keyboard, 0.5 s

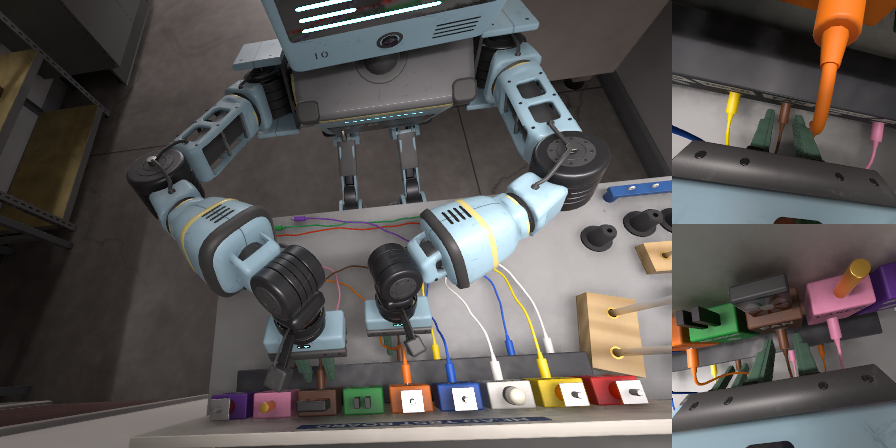R -106 568 -9, 4 86 -51, -100 1 -6, 27. L 30 687 33, 4 87 -48, -100 2 -4, 27. Base. Camera 734, -13 91 40, 99 14 0

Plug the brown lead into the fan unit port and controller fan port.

R> a1 r4 w9 z3 L> r7 w9 z3
